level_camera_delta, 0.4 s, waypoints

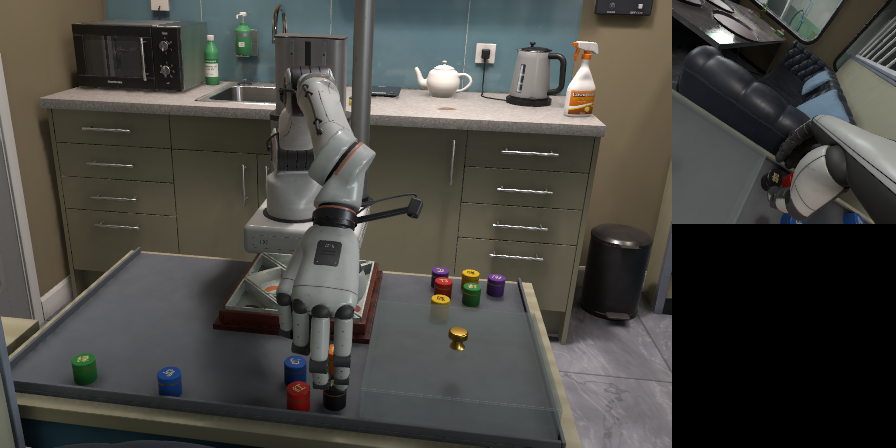R 11 508 773, 0 100 0, -18 0 -98, 42, tips 21 35 177, 34 98 178, 9 98 178, -14 57 94, -31 55 84. Base. Camera 1363, 1 36 93, 100 -2 0

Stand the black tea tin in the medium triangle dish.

R499516501500500500496t500503500i500497500m500497500r500500500l501500500
